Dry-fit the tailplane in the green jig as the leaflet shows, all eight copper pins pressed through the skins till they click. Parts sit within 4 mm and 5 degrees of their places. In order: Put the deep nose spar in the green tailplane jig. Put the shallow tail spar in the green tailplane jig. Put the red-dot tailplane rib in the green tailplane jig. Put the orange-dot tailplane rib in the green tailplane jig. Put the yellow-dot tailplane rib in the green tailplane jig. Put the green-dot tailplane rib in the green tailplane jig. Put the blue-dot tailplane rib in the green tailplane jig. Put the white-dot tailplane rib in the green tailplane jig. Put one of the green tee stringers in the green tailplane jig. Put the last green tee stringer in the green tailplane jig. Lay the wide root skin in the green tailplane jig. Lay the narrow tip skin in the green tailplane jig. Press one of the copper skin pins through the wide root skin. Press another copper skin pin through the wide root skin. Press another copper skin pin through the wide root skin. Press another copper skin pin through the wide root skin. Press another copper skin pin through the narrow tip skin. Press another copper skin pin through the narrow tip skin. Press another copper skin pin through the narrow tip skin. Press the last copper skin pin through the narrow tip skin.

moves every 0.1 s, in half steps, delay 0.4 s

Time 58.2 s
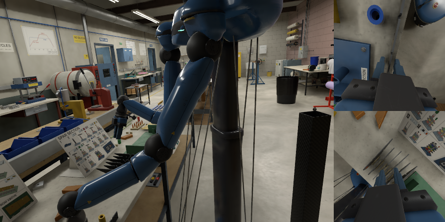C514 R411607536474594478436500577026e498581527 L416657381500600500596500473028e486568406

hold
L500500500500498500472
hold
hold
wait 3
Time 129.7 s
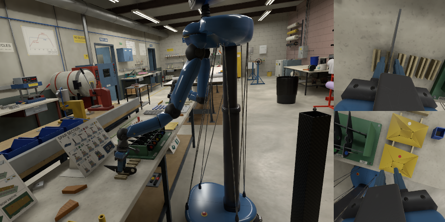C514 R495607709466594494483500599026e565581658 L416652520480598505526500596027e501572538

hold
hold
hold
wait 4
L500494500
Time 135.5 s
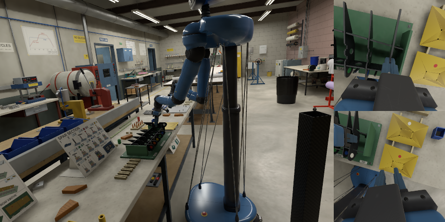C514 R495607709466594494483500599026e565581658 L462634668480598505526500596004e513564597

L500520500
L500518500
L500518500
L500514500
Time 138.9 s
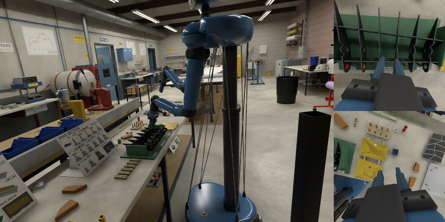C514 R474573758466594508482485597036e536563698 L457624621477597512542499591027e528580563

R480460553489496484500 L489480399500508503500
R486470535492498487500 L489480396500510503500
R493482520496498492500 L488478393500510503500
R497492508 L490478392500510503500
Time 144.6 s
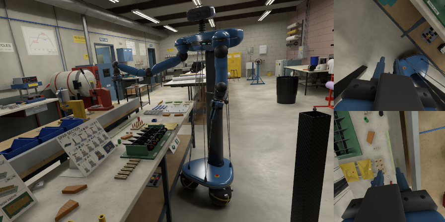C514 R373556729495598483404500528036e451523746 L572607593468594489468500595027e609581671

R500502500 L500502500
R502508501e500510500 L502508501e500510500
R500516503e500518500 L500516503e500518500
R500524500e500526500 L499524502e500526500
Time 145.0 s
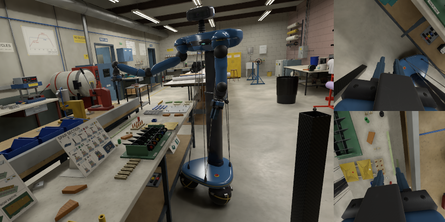C514 R372556728495598483404500527036e450523746 L573607594468594488467500594027e610581673

R500530500e500532500 L500530500e500532500
R501538498e500538500 L501538498e500538500
R500544500e500542500 L501544498e502540501
R500550500e502544501 L500550500e500542503
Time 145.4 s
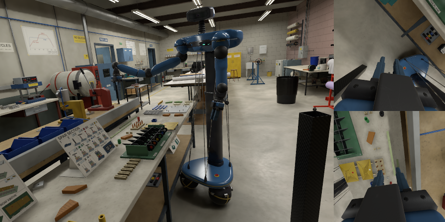C514 R372558728495598483404500527036e451525746 L573610594468594488467500594027e610583673

R500548500e500544500 L500548500e500542503
R500544500e500542500 L500542500e502540501
R500536500e500540500 L500536500e500540500
R500540500e500540500 L500540500e500540500
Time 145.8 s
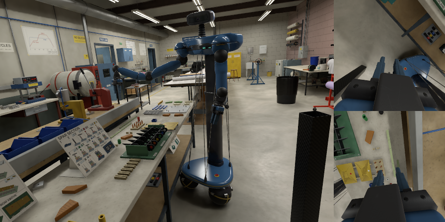C514 R372566728495598483404500527036e451533746 L573618594468594488467500594027e610591673

R500538500e500540500 L500538500e500540500
R502540501e500540500 L500540500e500540500
R502536501e500540500 L500538500e500540500
R500540500e500540500 L502540501e500540500
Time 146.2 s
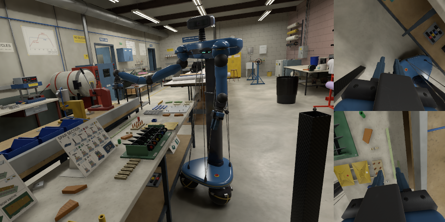C514 R372576728495598483404500527036e451542746 L573628594468594488467500594027e610600673

R500538500e500540500 L500538500e500540500
R500538500e500540500 L500538500e500540500
R500536500e500538500 L500536500e500540500
R500540500e500540500 L500540500e500540500
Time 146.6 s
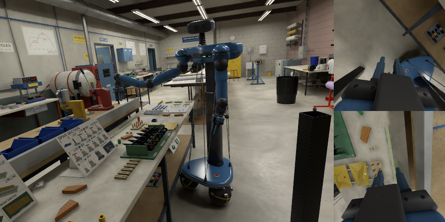C514 R372585728495598483404500527036e451551746 L573637594468594488467500594027e610609673

R500542500e500542500 L500542500e500540500
R502540501e500540500 L500540500e500540500
R502536501e500540500 L502536501e500540500
R500540500e500540500 L502540501e500540500
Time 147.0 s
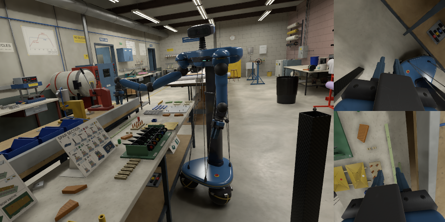C514 R372594728495598483404500527036e451560746 L573645594468594488467500594027e610618673

R500540500e500540500 L500540500e500540500
R500538500e500538500 L500538500e500540500
R500538500e500540500 L500538500e500540500
R500538500e500540500 L500538500e500540500
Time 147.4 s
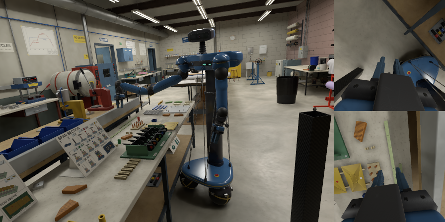C514 R372603728495598483404500527036e451569746 L573654594468594488467500594027e610626673

R500538500e500540500 L500538500e500540500
R500538500e500540500 L500538500e500540500
R502542501e500542500 L500542500e500540500
R502540501e500540500 L500540500e500540500
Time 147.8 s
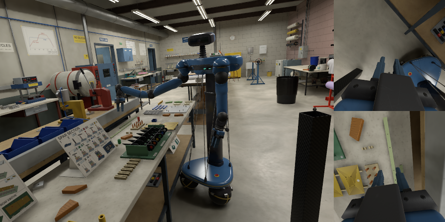C514 R372612728495598483404500527036e451578746 L573663594468594488467500594027e610635673

R500538500e500540500 L500538500e500540500
R500538500e500540500 L500540500e500540500
R500540500e500540500 L501540498e500540500
R500540500e500540500 L502540501e500540500
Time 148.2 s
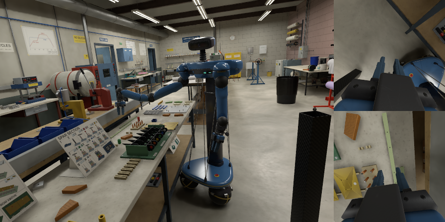C514 R372621728495598483404500527036e451587746 L573672594468594488467500594027e610644673

R500536500e500540500 L502536501e500540500
R500532500e498538499 L500532500e500540497
R500526500e497534500 L500526500e499538494
R502518501e498524499 L500520500e500528497
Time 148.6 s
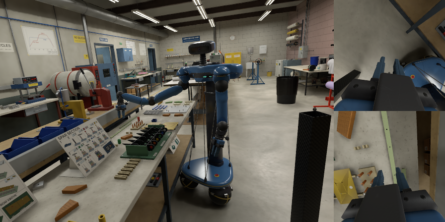C514 R372629728495598483404500527036e451595746 L573681594468594488467500594027e610653673

R502510501e500512500 L500512500e500514500
hold
hold
R501500498
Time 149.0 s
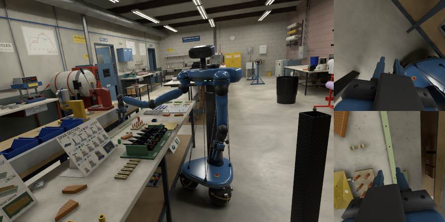C514 R372637728495598483404500527036e451603746 L573688594468594488467500594027e610662673

R502502497
R502500497
R504500498
hold
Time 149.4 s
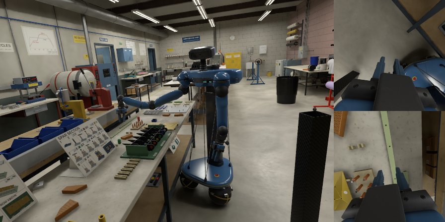C514 R372638728495598483404500527036e450605746 L573690594468594488467500594027e610664673

hold
hold
hold
hold
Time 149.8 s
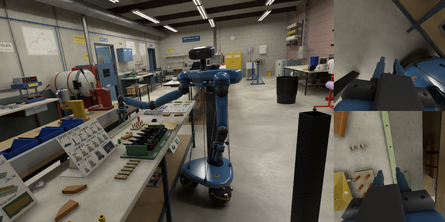C514 R373638727495598483404500527036e451606746 L573690594468594488467500594027e610663673

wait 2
R496510499
R490524500
R486542502
R483556502
R486560502
R492556501
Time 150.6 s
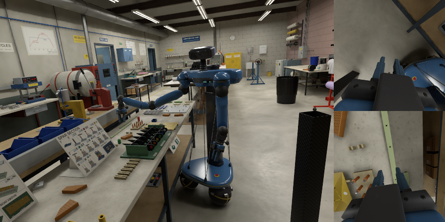C514 R372640727495598483404500527036e451606746 L573690594468594488467500594027e610663673

R497546500
R500534500
R500520500
R500512500
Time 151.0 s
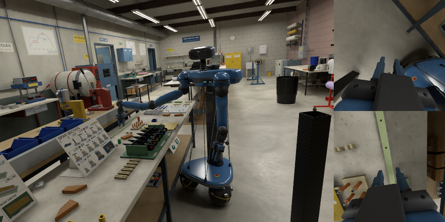C514 R369652728496598483404501527036e450605746 L573690594468594488467500594027e610663673

hold
hold
hold
R502500501500502500464
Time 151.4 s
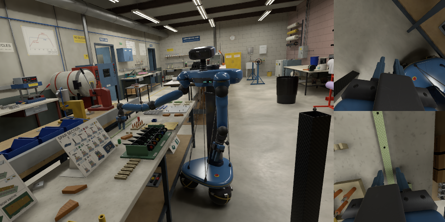C514 R369658728495598483404500527036e451606746 L573690594468594488467500594027e610663673

hold
R500500500500500500500
hold
hold
hold
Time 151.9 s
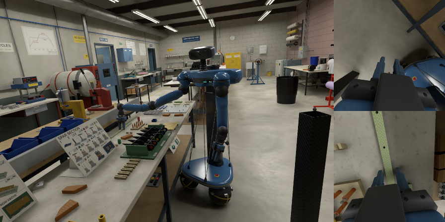C514 R369659728495598483404500527036e451606746 L573690594468594488467500594027e610663673

hold
hold
R500492500
R500482500
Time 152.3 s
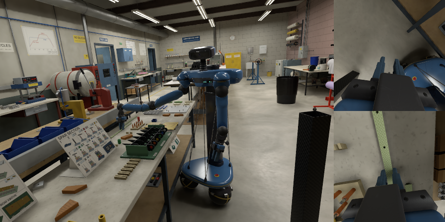C514 R369659728495598483404500527019e451606746 L573690594468594488467500594027e610663673

R500460500
R502438501
R502422501
R500420500
R500432500
R501454498
